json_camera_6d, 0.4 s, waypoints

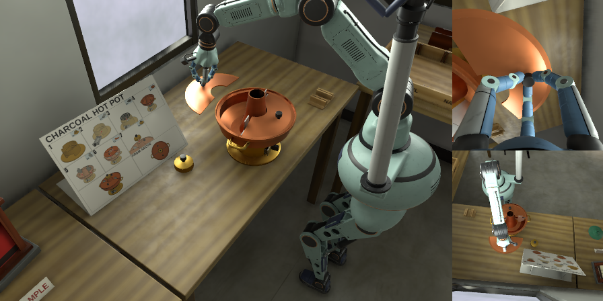R -85 -259 1457, -13 66 74, -10 -75 65, 15, tips 0 -15 145, 14 9 145, -13 8 146. Base. Camera 1888, 0 -70 -71
{"arm": {"position": [-0.085, -0.259, 1.457], "rotation": [-0.986, -0.013, -0.168, -0.100, -0.753, 0.651], "gripper": 0.015, "thumb": [0.000, -0.015, 0.145], "index": [0.014, 0.009, 0.145], "middle": [-0.013, 0.008, 0.146]}, "base": [0.000, 0.000, 0.000]}

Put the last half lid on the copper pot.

{"arm": {"position": [-0.036, -0.265, 1.380], "rotation": [-0.979, 0.024, -0.203, -0.153, -0.745, 0.649], "gripper": 0.028, "thumb": [0.000, 0.015, 0.125], "index": [-0.022, -0.013, 0.113], "middle": [0.022, -0.012, 0.112]}, "base": [0.000, 0.000, 0.000]}
